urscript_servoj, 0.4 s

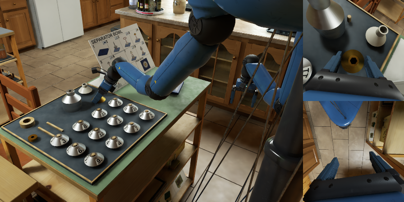R joints 17 -9 115 0 -107 31, 359 -303 879, -2 1 -100, 75 66 -1, 94. L joints 5 31 59 -28 -69 -125, 687 371 907, 32 47 -82, 83 -56 0, 70. Torso joints 750. Base. Camera -429 647 1579, 75 -40 -53, -45 -89 2
servoj([0.3007, -0.1501, 2.0010, 0.0014, -1.8725, 0.5460]) # right
rq_move(0) # right
servoj([0.0957, 0.5480, 1.0355, -0.4821, -1.2116, -2.1805]) # left
rq_move(66) # left
set_torso([0.750])
set_base([0.000, 0.000, 0.0000])

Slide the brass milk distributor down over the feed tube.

servoj([0.3007, -0.1501, 2.0022, 0.0014, -1.8735, 0.5460]) # right
servoj([0.0980, 0.5434, 1.0799, -0.4667, -1.2480, -2.2029]) # left
rq_move(91) # left
set_base([0.000, 0.000, 0.0002])
